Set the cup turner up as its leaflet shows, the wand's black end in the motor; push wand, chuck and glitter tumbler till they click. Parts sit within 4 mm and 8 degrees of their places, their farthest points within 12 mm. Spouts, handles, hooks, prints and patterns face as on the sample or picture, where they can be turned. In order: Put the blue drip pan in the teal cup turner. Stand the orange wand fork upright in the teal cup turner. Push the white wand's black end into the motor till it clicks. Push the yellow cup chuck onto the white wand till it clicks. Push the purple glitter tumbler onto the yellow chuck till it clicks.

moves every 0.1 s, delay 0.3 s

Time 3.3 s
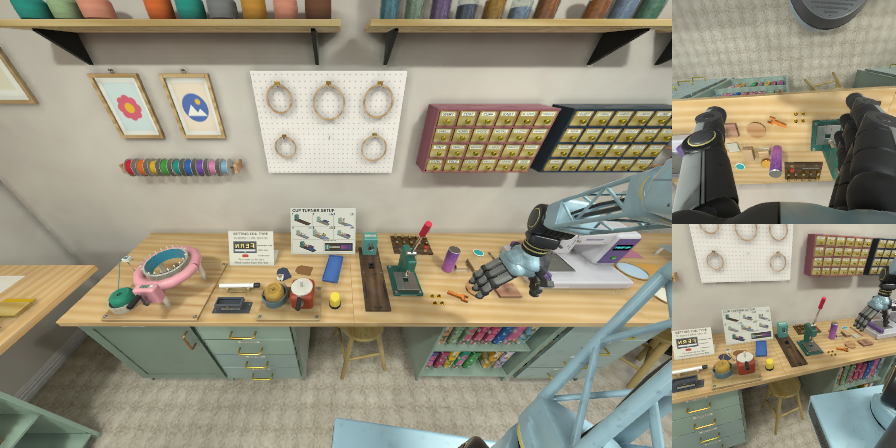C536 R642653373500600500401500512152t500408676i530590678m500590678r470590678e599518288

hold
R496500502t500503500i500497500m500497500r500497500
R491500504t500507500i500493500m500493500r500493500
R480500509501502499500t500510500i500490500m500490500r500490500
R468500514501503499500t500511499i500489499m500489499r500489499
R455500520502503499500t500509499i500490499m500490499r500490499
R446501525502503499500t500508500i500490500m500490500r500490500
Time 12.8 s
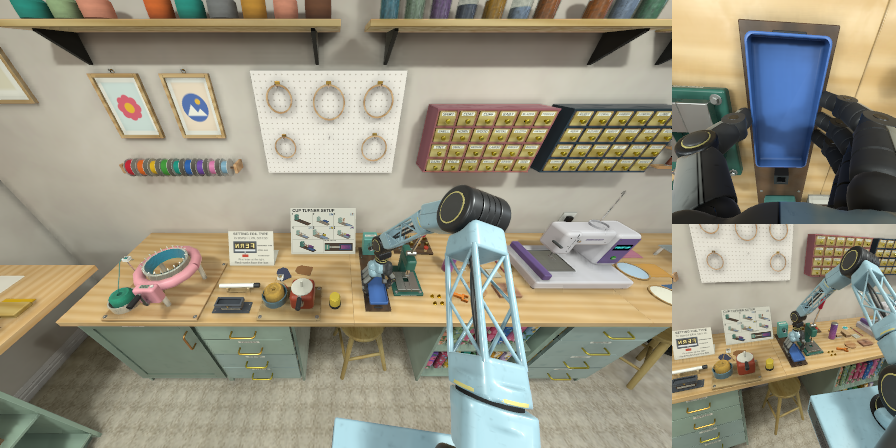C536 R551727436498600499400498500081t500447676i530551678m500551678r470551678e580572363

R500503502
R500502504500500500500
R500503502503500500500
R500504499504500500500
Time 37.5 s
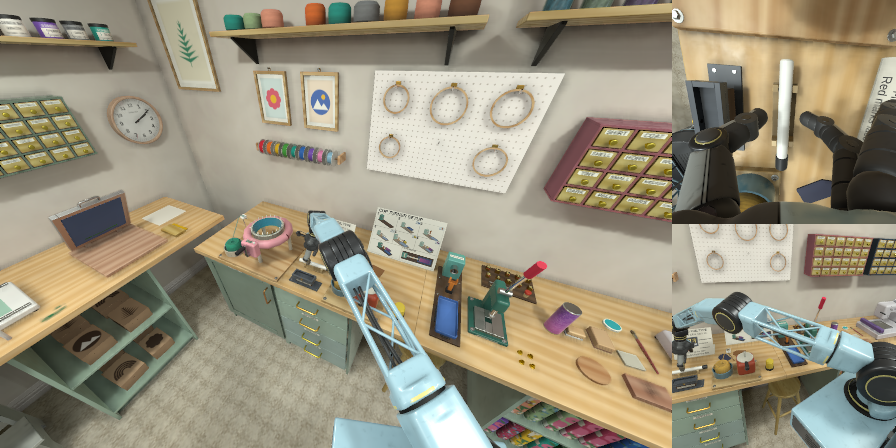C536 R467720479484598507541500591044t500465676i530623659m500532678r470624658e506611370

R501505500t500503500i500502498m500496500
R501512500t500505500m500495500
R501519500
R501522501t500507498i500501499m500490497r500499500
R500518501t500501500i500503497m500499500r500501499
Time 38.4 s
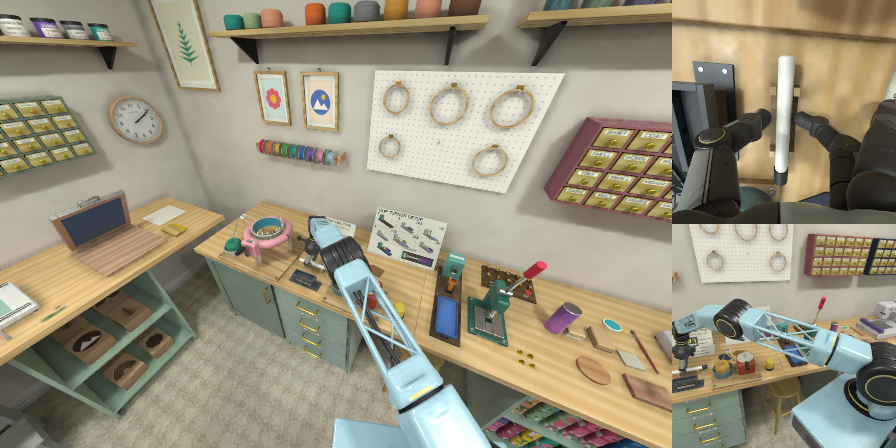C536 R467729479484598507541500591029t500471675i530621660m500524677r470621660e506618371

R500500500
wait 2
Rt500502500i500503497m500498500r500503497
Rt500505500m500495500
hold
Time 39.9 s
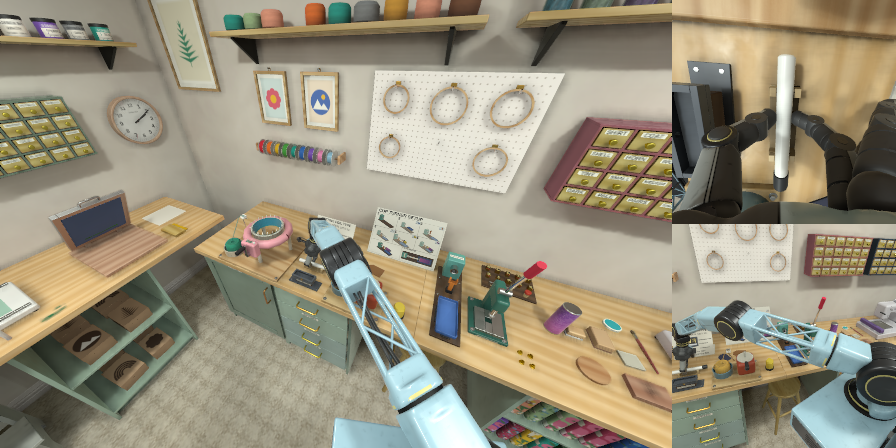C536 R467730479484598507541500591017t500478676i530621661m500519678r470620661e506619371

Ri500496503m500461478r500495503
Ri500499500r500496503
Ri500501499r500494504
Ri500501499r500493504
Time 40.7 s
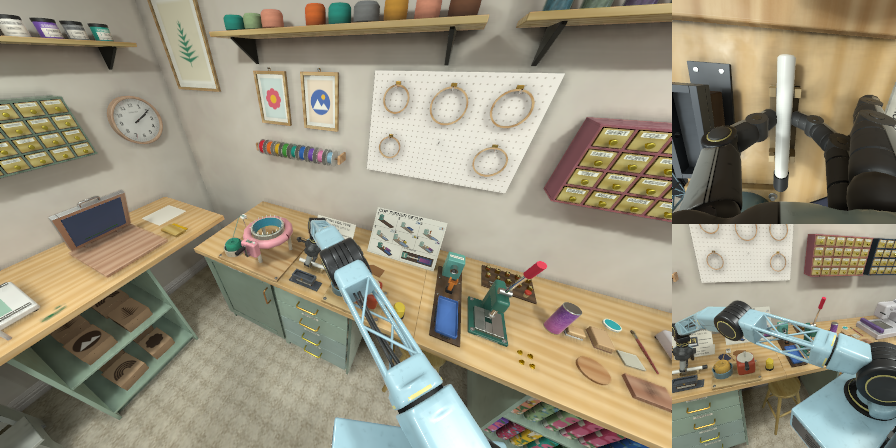C536 R467731479484598507541500591014t500480675i530604673m500518677r470604672e506619371

R525469494500495499500r500497501
R537466491499492499500r500496502e513456495
R547466488499489499500e518454495
R554468486499488499500r500496502
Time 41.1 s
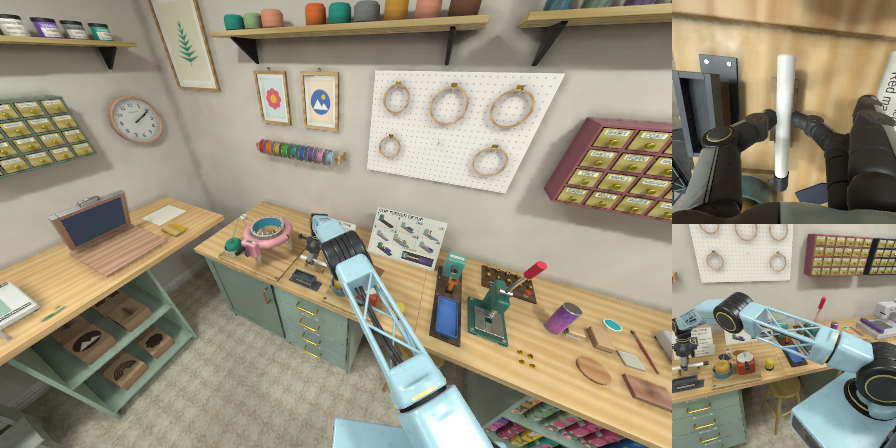C536 R470722478484598507538500592014t500480675i530603673m500518677r470603673e507611370

R557470485499487499500
R557470485498487499500
R557472484498487499500
R558475483499486499500r500498500
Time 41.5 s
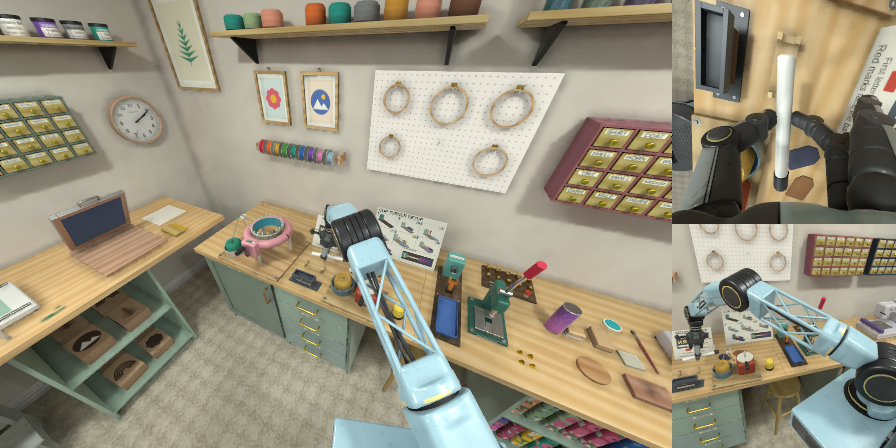C536 R490709473484599505524499597014t500480675i530603673m500518677r470598675e514591368

R559480481499486499500
R560483480499486499500
R560486479499486499500e530476492
R560486478499485499500e530479493
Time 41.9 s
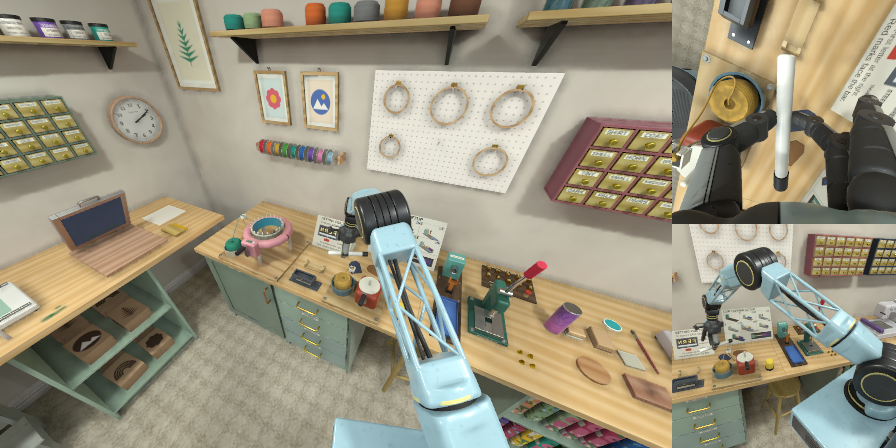C536 R514698466484599501504499600014t500480675i530603673m500518677r470596676e528575365

R560488478498485499500e531482492
R560491478499485500500e533484492
R561495477499485500500
R560498476499485499500
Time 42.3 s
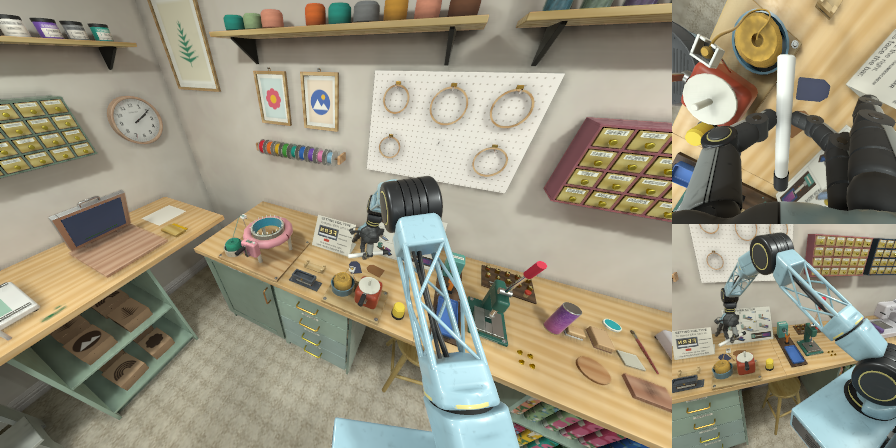C536 R539692457486599498483500599014t500480675i530603673m500518677r470595676e541564361

R560501476499484499500
R559504476499484499500
R561505475499484499500
R560505476500484500500
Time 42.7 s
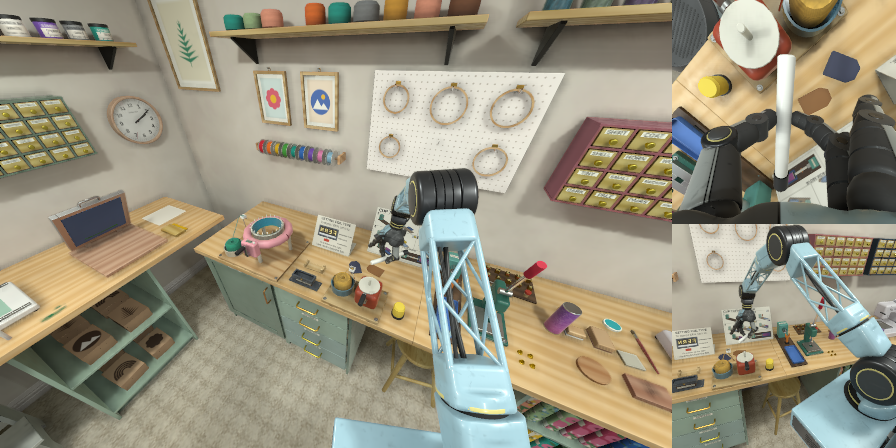C536 R564690447487599494462501592014t500480675i530603673m500518677r470595676e555557357

R559506475500483500500
R560506476499483500500e531500495
R559507475499483500500e531502495
R559508476499483501500e533504494
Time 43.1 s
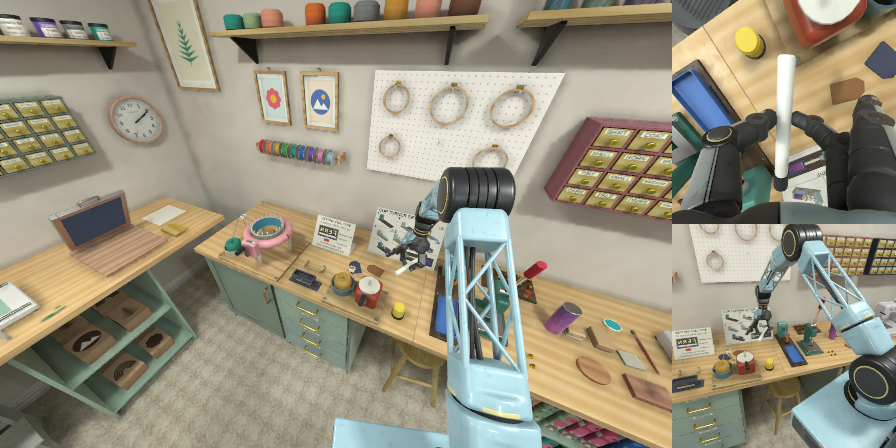C536 R589692437489599491441501581014t500480675i530603673m500518677r470595676e570555354

R559509475499483501500
R558510477499484501500
R551513479499486500500
R541516482500488500500
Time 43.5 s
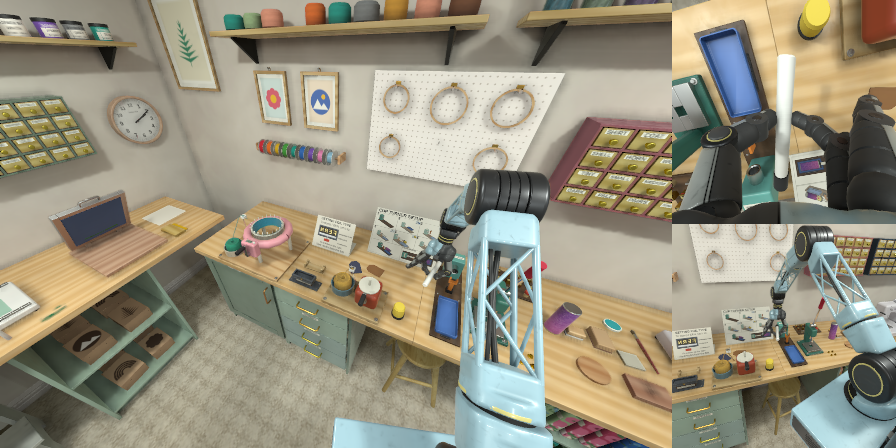C536 R614696427491599488422501563014t500480675i530603673m500518677r470595676e584555352

R527519488500491500500
R516519493500495500500
R507516498
R502510499
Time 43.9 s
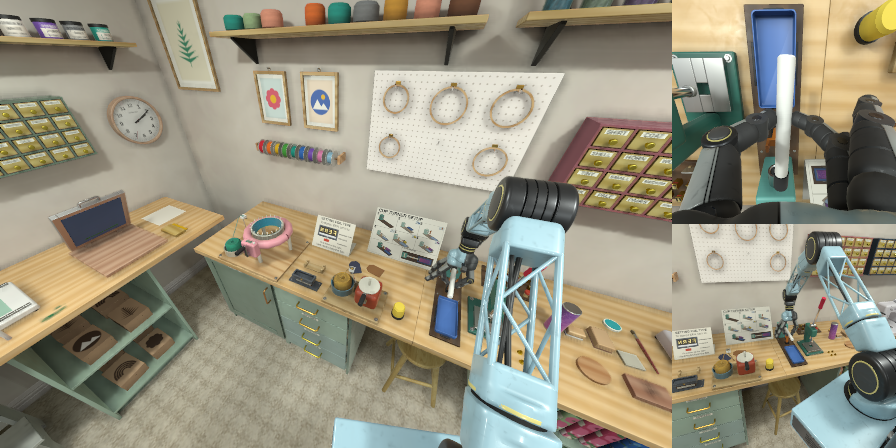C536 R633702418492599485411500547014t500480675i530603673m500518677r470595676e597559349

R500504500
hold
hold
R500500500
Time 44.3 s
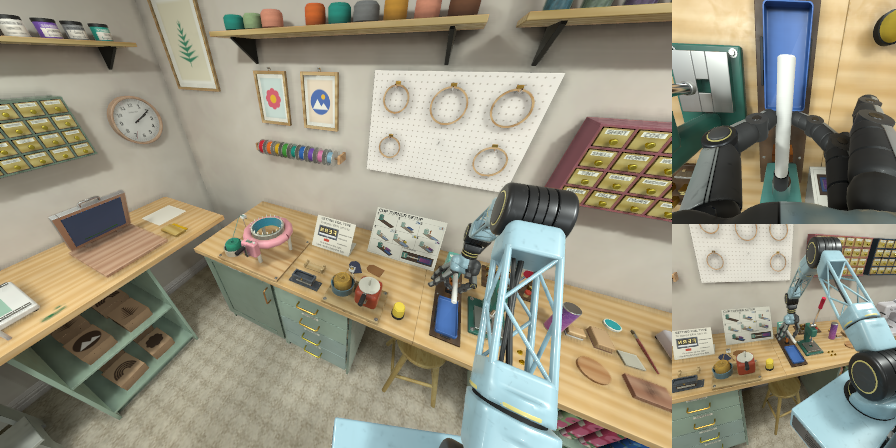C536 R636708417492599485410500544014t500480675i530603673m500518677r470595676e601563350

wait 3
R500502501500499500500
R501504502
R501508504
R502511505
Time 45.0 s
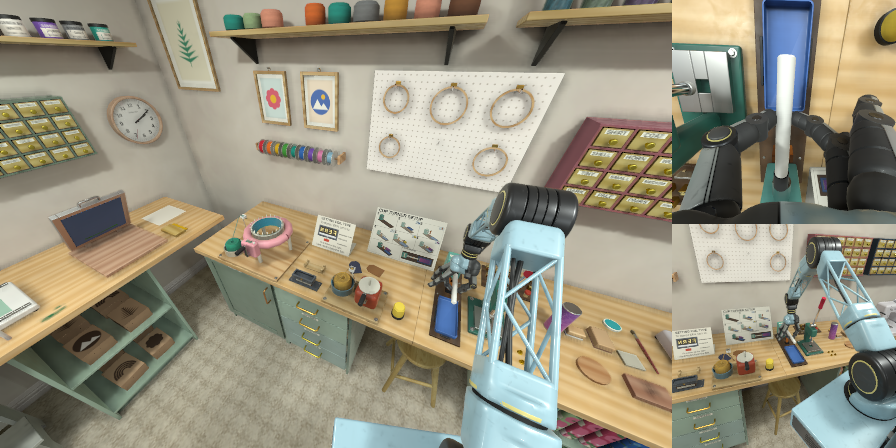C536 R636708417493599485410500544014t500480675i530603673m500518677r470595676e601563351

R502511506
R503508506501499500500
R503503507
R504501508
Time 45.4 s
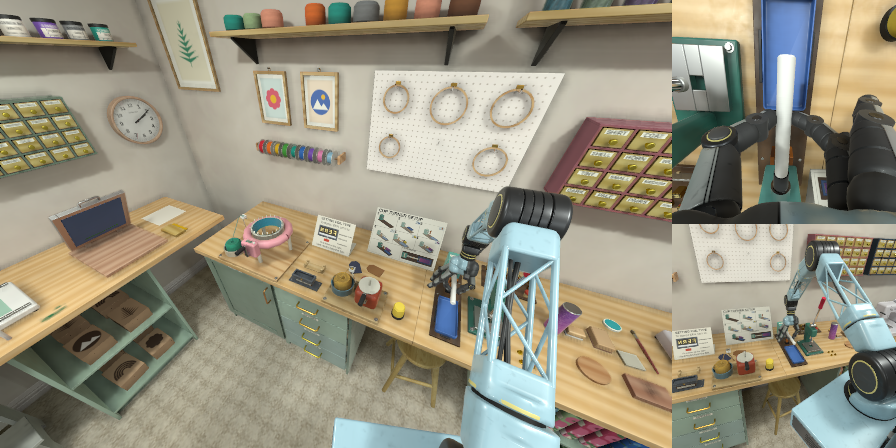C536 R637712419493599485410500544014t500480675i530603673m500518677r470595676e601566352

R505500511
R506500512
R505500512
R505500511
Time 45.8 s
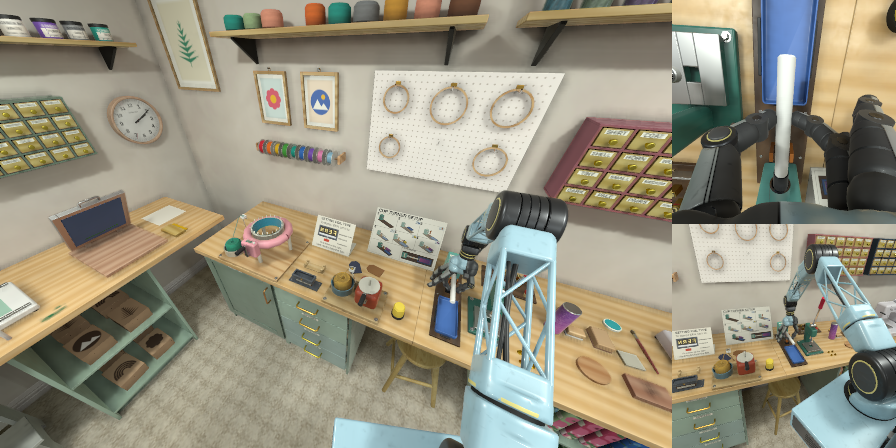C536 R638713422493599485410500543014t500480675i530603673m500518677r470595676e603570354

R504499510
R504499508
R504499509
R505499510
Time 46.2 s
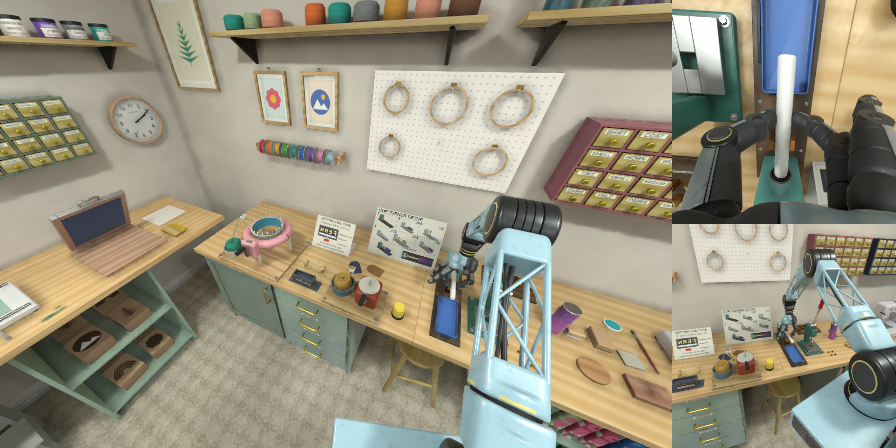C536 R641713427493599485410500543014t500480675i530603673m500518677r470595676e604574356

hold
hold
hold
R503498506
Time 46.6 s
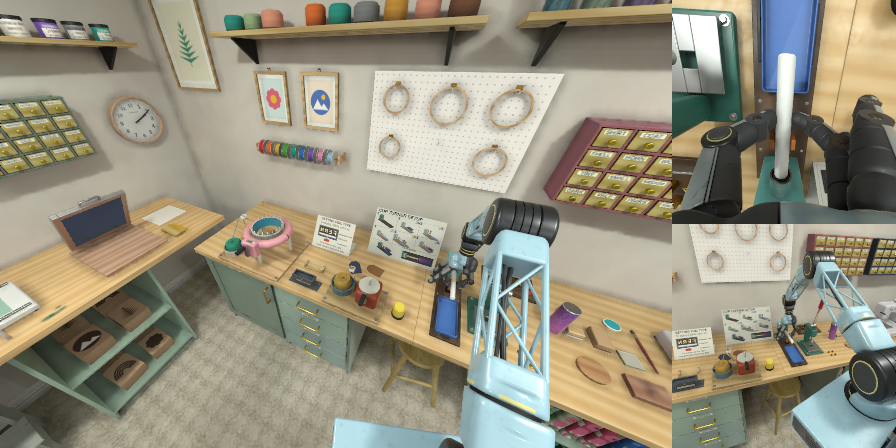C536 R641714428492598484410500543014t500480675i530603673m500518677r470595676e604576357

R501497503
R500498500501500499500
R499498498
hold
hold
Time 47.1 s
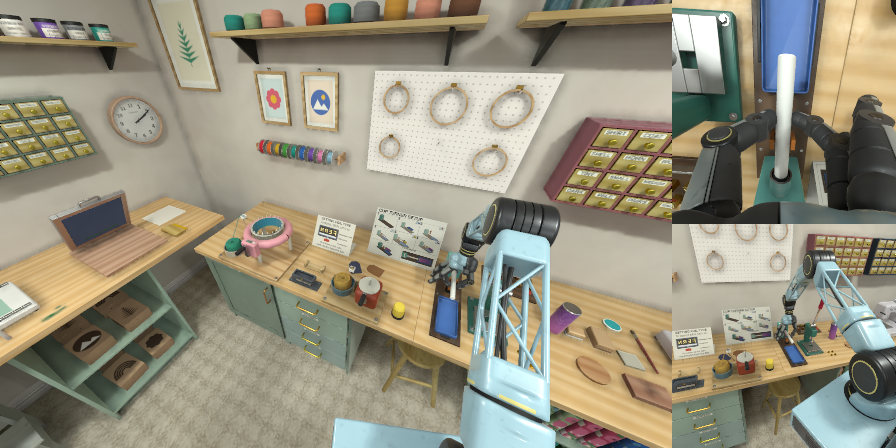C536 R641714427492599485410500543014t500480675i530603673m500518677r470595676e604575356

R499498499t500520491m500468484r500499500
Rt500511498i500505497m500481493r500499501
Rt500484508i500498500m500506504r500498501
Rt500452508i500492503m500543508r500497502
Rt500434502i500492504m500562503r500496502
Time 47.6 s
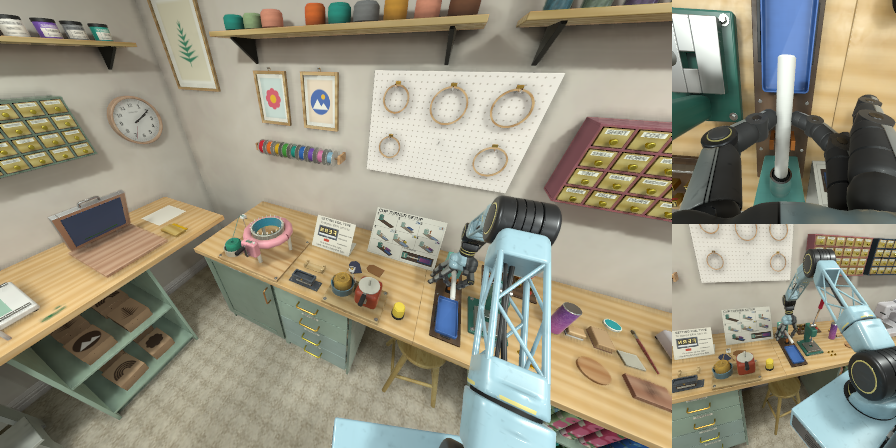C536 R641714427493599485410500543015t500480675i530603673m500518677r470595676e604574356

Rt500447497i500491503m500561497
Rt500465493i500493503
Rt500481493m500519494
hold
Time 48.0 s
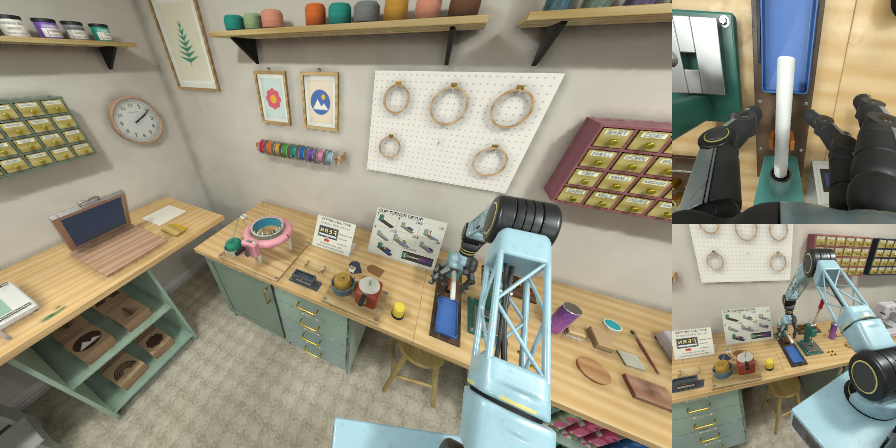C536 R640713427493599485410500543083t500445684i530597676m500551686r470592677e603573356

Rt500496497i500498500m500502498r500498500
R500496499t500502499i500495500m500496500r500494500
R500491499499501500500t500507499i500492499m500492500r500492500
R498485500498504501500t500509500i500490500m500490500r500490500
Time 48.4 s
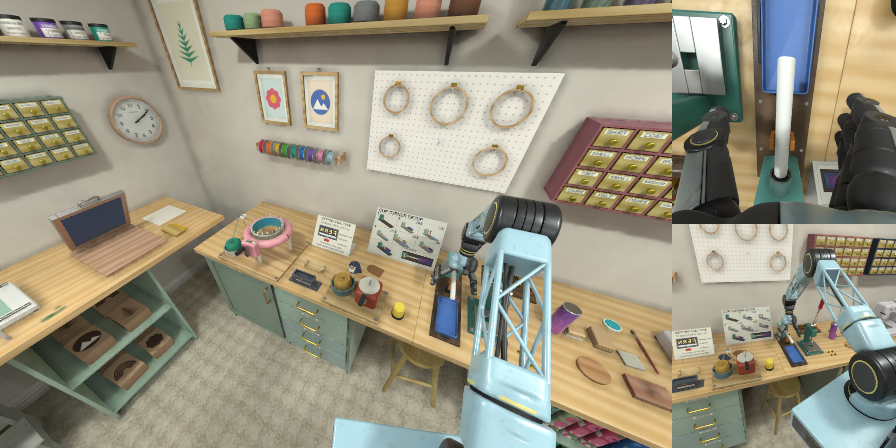C536 R640713427493599485410500543152t500410677i530591678m500589679r470591678e603573356

R496482500496507501500t500510500i500490500m500489500r500490500e492496502
R492482499492514501500t500509500i500489500m500489500r500489500
R488486498488521501500t500507500i500489500m500489500r500489500
R485492497484526500500t500506499i500489499m500489499r500489499
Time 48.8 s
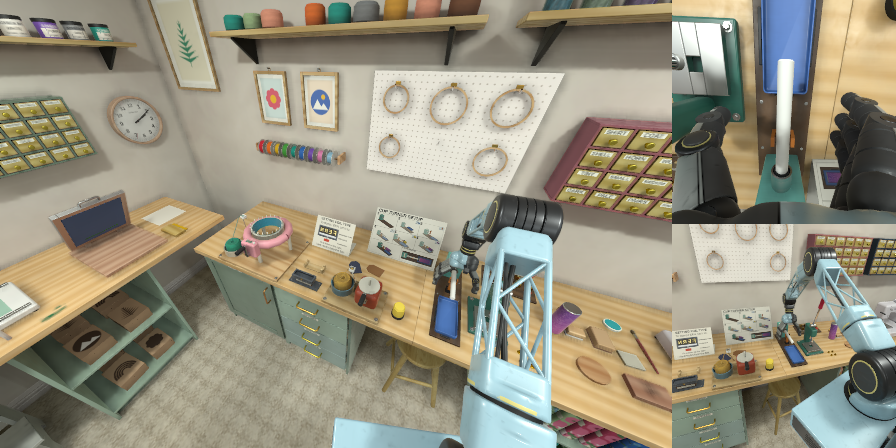C536 R640710426492598484411500545142t500416676i530582678m500581679r470582678e603572355

R484496497481529500500t500506499i500490500m500489500r500489500
R482498497480530498500t500507499i500489500m500489500r500489500
R482500497479530497500t500508499i500489500m500489500r500489500
R482500496478529495500t500509500i500488500m500488500r500488500
